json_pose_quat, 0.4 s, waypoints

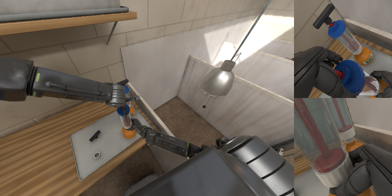R 479 -49 946, 41 79 -45, 89 -45 3, 33, tips 13 11 104, 18 57 104, 4 56 105, -10 58 102, -23 58 92. L 476 -48 1132, -10 0 -100, -99 3 10, 81, tips 13 10 103, 18 -89 104, 3 -90 105, -11 -90 102, -24 -88 86. Base. Camera 126 -33 1569, 62 -28 -73, -41 -91 0
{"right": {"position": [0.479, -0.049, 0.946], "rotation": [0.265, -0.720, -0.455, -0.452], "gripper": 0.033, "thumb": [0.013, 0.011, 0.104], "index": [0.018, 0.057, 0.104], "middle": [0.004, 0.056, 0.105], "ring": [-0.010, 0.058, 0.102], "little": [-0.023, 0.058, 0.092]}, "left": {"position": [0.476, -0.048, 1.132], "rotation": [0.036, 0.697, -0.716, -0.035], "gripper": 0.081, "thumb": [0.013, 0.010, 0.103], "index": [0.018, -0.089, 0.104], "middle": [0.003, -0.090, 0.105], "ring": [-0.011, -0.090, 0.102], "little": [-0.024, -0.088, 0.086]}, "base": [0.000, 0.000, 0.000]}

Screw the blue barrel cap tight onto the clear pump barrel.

{"right": {"position": [0.480, -0.049, 0.946], "rotation": [0.268, -0.719, -0.452, -0.454], "gripper": 0.018, "thumb": [0.013, 0.047, 0.093], "index": [0.018, 0.044, 0.101], "middle": [0.004, 0.046, 0.101], "ring": [-0.011, 0.055, 0.101], "little": [-0.026, 0.053, 0.092]}, "left": {"rotation": [0.040, 0.872, -0.487, -0.023], "thumb": [0.013, 0.010, 0.104], "little": [-0.024, -0.087, 0.086]}}
